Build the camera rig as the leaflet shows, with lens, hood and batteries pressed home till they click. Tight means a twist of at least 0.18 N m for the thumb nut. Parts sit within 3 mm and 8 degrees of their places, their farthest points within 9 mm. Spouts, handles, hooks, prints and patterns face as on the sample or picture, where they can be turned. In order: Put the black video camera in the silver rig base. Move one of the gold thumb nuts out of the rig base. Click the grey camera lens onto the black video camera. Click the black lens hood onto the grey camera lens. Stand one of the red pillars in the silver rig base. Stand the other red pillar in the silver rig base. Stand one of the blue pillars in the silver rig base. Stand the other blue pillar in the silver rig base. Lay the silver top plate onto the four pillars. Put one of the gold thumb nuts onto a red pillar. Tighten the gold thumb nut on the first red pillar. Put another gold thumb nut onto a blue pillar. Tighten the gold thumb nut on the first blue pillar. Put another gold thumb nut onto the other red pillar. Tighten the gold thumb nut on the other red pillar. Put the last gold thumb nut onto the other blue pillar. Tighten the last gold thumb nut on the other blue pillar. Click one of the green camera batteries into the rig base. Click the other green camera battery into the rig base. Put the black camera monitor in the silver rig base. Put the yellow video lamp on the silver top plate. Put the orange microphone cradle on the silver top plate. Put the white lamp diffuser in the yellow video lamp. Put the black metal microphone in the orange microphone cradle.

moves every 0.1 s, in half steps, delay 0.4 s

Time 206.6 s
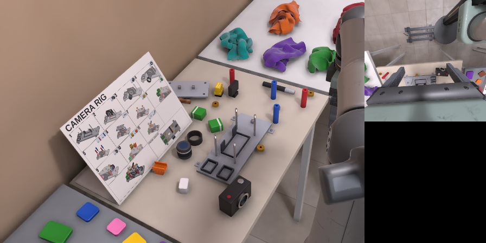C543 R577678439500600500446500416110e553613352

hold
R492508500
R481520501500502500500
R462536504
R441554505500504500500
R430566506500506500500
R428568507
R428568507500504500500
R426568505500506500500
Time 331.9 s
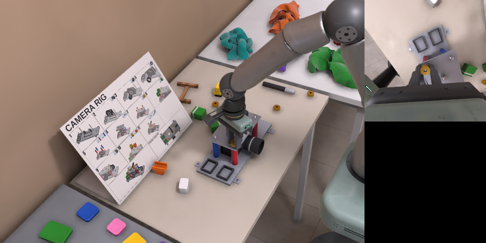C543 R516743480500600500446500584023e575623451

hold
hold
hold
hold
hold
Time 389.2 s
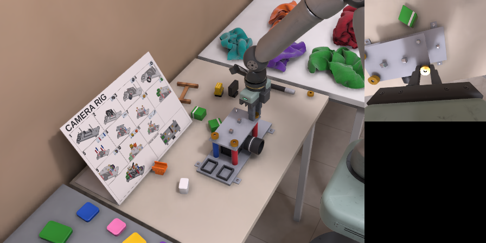C543 R535743510500600500563500578023e593620482

R502500501500566500500
R502500501500588500500
R502500501500600500500
R502500501500606500500
R502500501500608500500
R500500500500606500500
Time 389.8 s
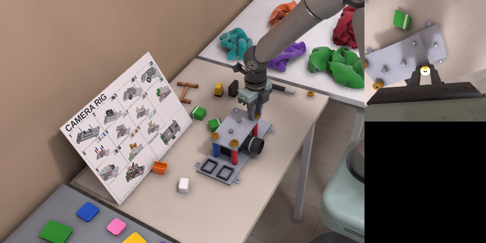C543 R535743510500600500584500554023e592620481

R500500500500606500500
R500500500500606500500
R500500500500606500500
R500500500500606500500
R500500500500608500500
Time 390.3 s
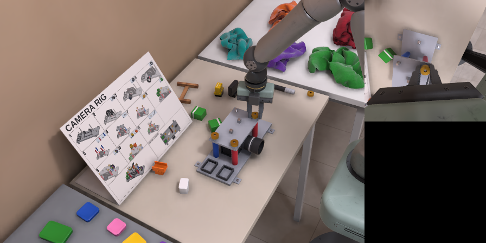C543 R535743510500600500590500457023e589620477

R500500500500606500500
R500500500500606500500
R500500500500606500500
R500500500500606500500
R499500502500608500500
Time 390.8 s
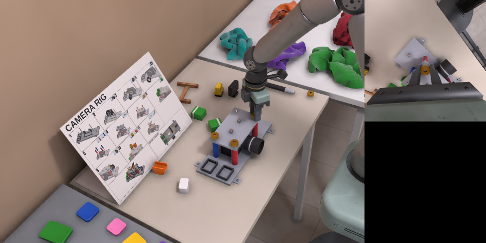C543 R535743510500600500510500401023e587620473

R499500502500606500500
R499500502500606500500
R499500502500606500500
R499500502500606500500
R499500502500606500500
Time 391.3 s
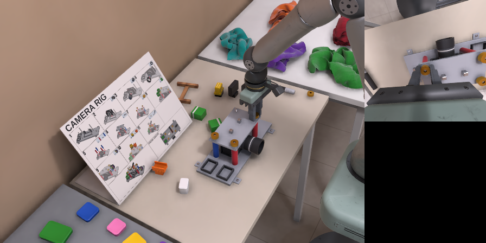C543 R535743510500600500421500439023e584620470

R499500502500606500500
R501500502500606500500e484504477
R501500502500608500500
R501500502500606500500
R501500502500606500500
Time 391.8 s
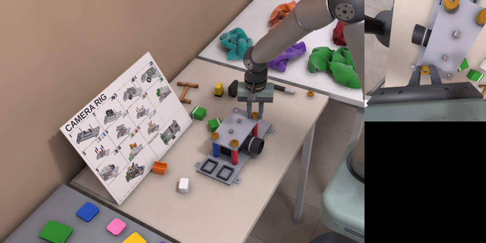C543 R535743510500600499406500535023e582620466

R501500502501606498500
R501500502501608498500
R501500502500604500500
R502500501500592500500
R502500501501576498510
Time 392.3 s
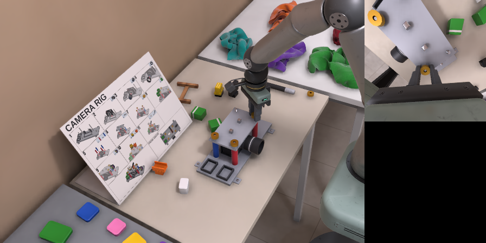C543 R535743510499600500481500598023e577622460

R502500501501544498500
R500500500500514500500
hold
hold
hold
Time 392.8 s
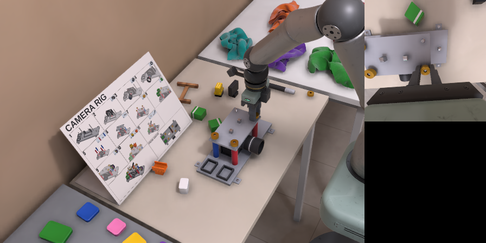C543 R535743510500600500561500579033e573624454

hold
R500500500500472500500
R500500500500442500500
R500500500500424500500
R500500500500412500500
R500500500500408500500
R500500500500408500500
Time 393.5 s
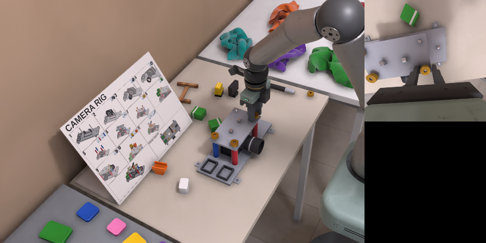C543 R535743510500600500551500586033e574623456

R500500500500408500500
R500500500500410500500
R500500500500420500500
R500500500500434500467
R500500500500462500500
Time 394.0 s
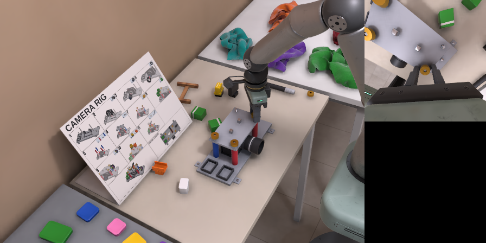C543 R535743510500600500469500595033e578621462

R500500500500488500500
hold
hold
hold
R500500500500532500500
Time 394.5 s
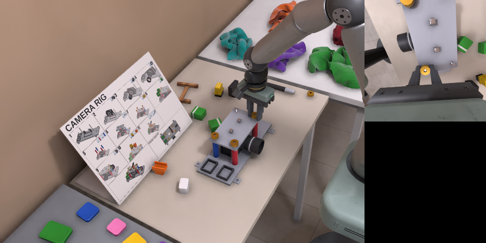C543 R535743510500600500422500563023e580621465

R500500500500566500500
R500500500500588500500
R499500502500600500500
R499500502500594500500
R499500502500576500500
R499500502500546500500
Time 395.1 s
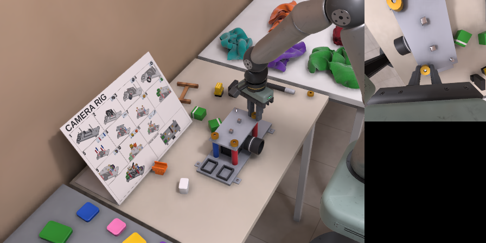C543 R535743510500600500447500585023e579621462

hold
hold
R499500502502522501500
R499500502502540501500
R501500502500548500500
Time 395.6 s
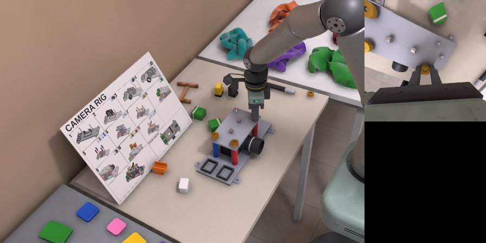C543 R535743510500600500509500600023e576622459

R502500501500544500500
R499500502500528500500
R499500502
hold
hold
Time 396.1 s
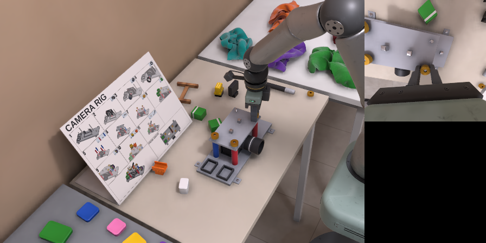C543 R535743510500600500536500593025e575623457

R499500502502500501510
R499500502502500501509
R500500500500500500500
hold
hold
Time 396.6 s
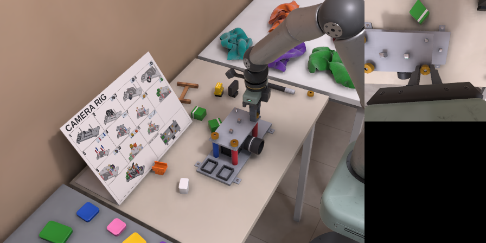C543 R535743510500600500543500590027e575623457

hold
R504482501
R512464508
R538458529
R565464551500500500509
R580472563
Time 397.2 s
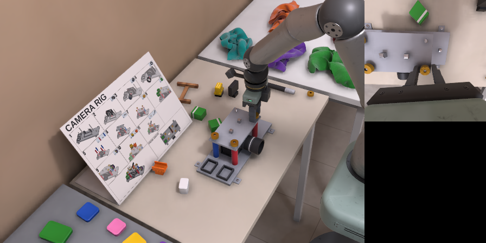C543 R535742510500600500543500590034e576622457

R580480565500494500500
R569492560501464498500
R560504554501432498500
R556516553500416500500
R558524555500408500500
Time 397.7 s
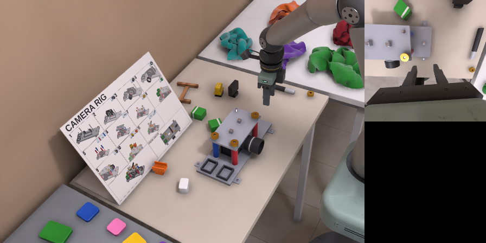C543 R552733524499600500542500591043e587618462

R558528555501406498500
R558532553501406498500
R559536551500406500500
R559540549500404500500
R559542549500404500500
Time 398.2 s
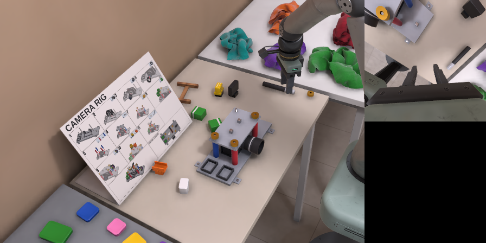C543 R568737539500600500466500594043e587620474

R558540547500406500500
R554538546502412501500
R549538540502420501500
R539536531500434500500
R528534520500452500500
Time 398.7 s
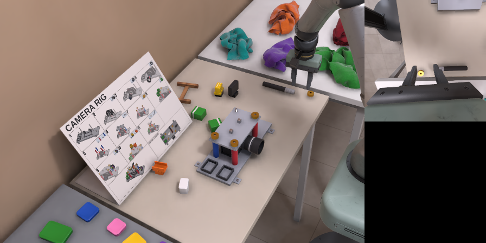C543 R584748554500600499405500532043e589624491

R514532510500476500500
R505528505
R501516502
hold
hold
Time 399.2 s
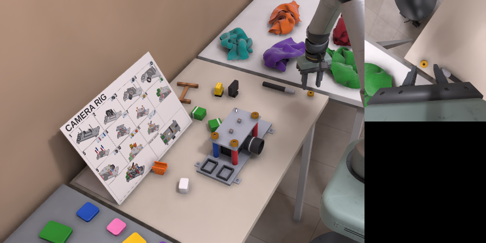C543 R593758561500600500402500479043e594630504

hold
hold
R500514500
R500530500
R500530500500498500500
R500522500
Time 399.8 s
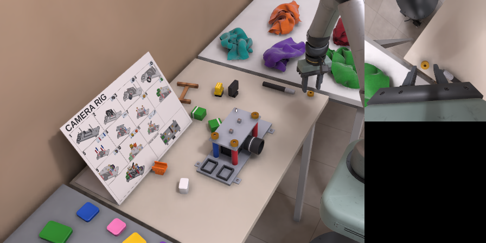C543 R593760561500600500402500479043e594631505

R500514500
R500508500
hold
hold
R500500500500500500473
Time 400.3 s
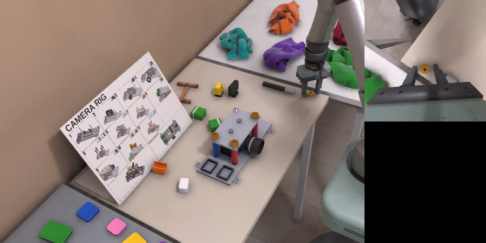C543 R593767561500600500402500479043e593634510

hold
hold
hold
hold
hold
R498482499
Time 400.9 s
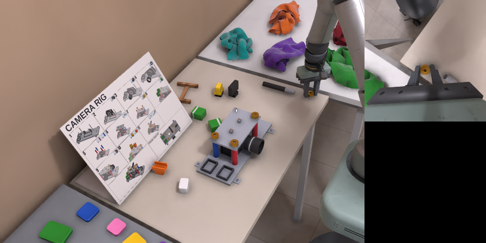C543 R593767561500600500402500479024e593634510

R495464496500496500500
R478462488500470500500
R458472478500440500500
R444474470500420500500
R437474464500412500500
R435476464500410500500
R435476464500410500500
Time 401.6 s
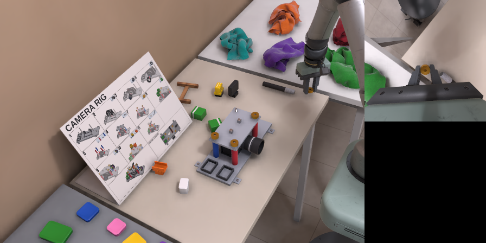C543 R590760560500600500407500463024e594629504

R435476464500410500500
R433476463500408500500
R435476466500410500500
R435476466500410500500
R435476464500410500500
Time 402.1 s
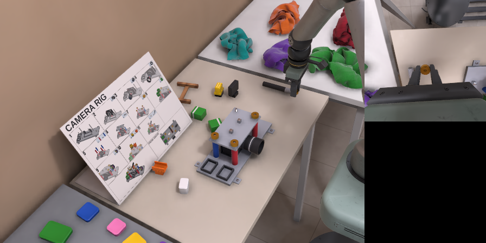C543 R573753550500600500467500406024e595625496

R435474464498410499500
R435474464498408501500
R433476465499408502500
R433476463500410500500e488500491
R433476463500410500500
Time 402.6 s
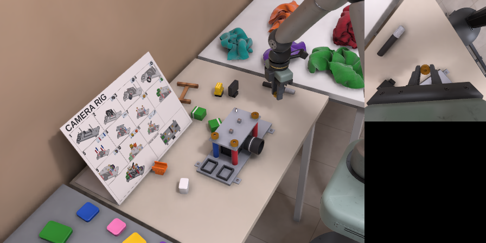C543 R555747539500600501551500414024e595623491

R433476463500408500500
R437476466500410500500
R439478467499416502500
R446480471499424502500
R458486478500438500500
